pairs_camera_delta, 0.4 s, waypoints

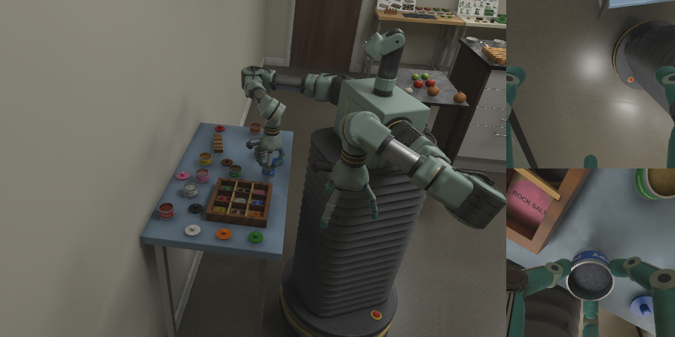R 61 -10 1491, -4 82 57, 5 -56 82, 44, tips 0 -30 146, 26 15 146, -26 15 146. L 233 106 998, -4 82 57, -29 -55 78, 142, tips 0 82 147, 71 -41 147, -71 -41 147. Base. Camera 908, 4 -82 -57

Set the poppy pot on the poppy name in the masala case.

R: position x=-23 y=+30 z=-102 rotation rx=+0.0 ry=-2.2 rz=-1.4 grip=-15 thumb thumb_x=+0 thumb_y=+17 thumb_z=-6 index index_x=-18 index_y=-11 index_z=-8 middle middle_x=+19 middle_y=-11 middle_z=-8 | L: position x=+0 y=+1 z=-1
